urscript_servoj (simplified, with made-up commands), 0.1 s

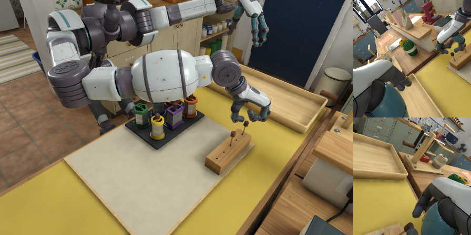R joints 132 21 -83 73 90 -60 2, 915 87 121, 3 3 -100, 63 78 4, 12, tips 24 35 133, 26 81 135, 9 55 93. L joints 149 67 -77 114 86 -91 44, 674 323 295, 0 0 -100, -100 4 0, 119, tips 21 14 152, 30 -130 154, 6 -130 154. Torso joints 268. Camera 1202 -523 651, -56 52 -64, 66 75 4
right: servoj([2.3054, 0.3600, -1.4517, 1.2723, 1.5779, -1.0558, 0.0346])
right: rq_move(229)
right: set_thumb([0.024, 0.035, 0.133])
right: set_index([0.026, 0.081, 0.135])
right: set_middle([0.009, 0.055, 0.093])
left: servoj([2.6054, 1.1728, -1.3402, 1.9822, 1.4967, -1.5890, 0.7630])
left: rq_move(0)
left: set_thumb([0.021, 0.014, 0.152])
left: set_index([0.030, -0.130, 0.154])
left: set_middle([0.006, -0.130, 0.154])
set_torso([0.268])

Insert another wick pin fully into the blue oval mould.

right: servoj([2.2889, 0.3611, -1.4539, 1.2769, 1.5645, -1.0438, 0.0369])
right: rq_move(238)
right: set_thumb([0.024, 0.037, 0.133])
right: set_index([0.026, 0.076, 0.135])
right: set_middle([0.009, 0.054, 0.092])
